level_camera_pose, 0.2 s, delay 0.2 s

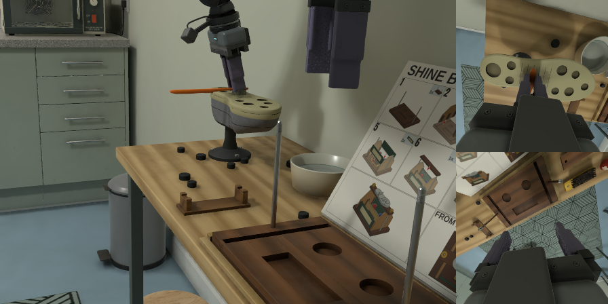R 113 76 588, 0 100 0, 8 0 -100, 94. L 26 194 1181, 24 97 9, 40 -1 -92, 12. Base. Camera 367, 1 28 96, 100 -4 0
R528519397500600500508500400094 L506548545524597509540499408012 B500500500

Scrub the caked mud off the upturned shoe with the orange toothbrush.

L504549551524597510540500408000
